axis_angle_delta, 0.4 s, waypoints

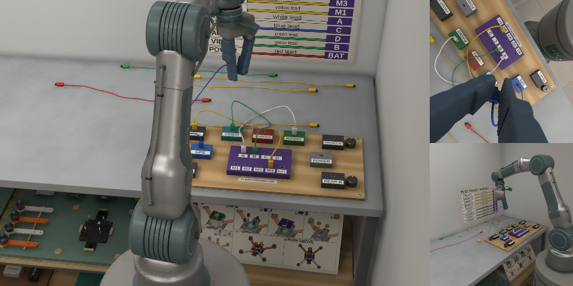R 445 -261 1013, -25 0 -97, -30 95 7, 10. Base. Camera -881 94 1964, 74 -17 -65, -24 -97 -3

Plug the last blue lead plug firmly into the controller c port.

position: -4.5 -3.6 -1.0; rotation: 0.12 -0.77 -0.62 24.6; gripper: 0.0
base: 0.0 0.0 0.0
